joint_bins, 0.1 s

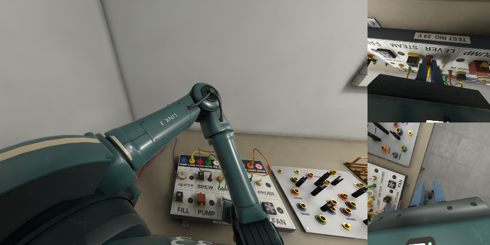R joints 115 61 -112 139 -97 84 -79, 349 -228 187, 24 -10 -97, -40 -92 -1, 22. L joints 97 1 -124 122 -123 89 -29, 356 41 63, 56 22 -80, -38 93 -1, 11. Torso joints 440. Base. Head 40 34. Camera 96 57 536, 63 53 -56, 64 -76 0

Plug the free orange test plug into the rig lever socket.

128 128 128 128 128 128 128 50 128 128 128 128 129 128 128 61 128 128 128 128 128 128
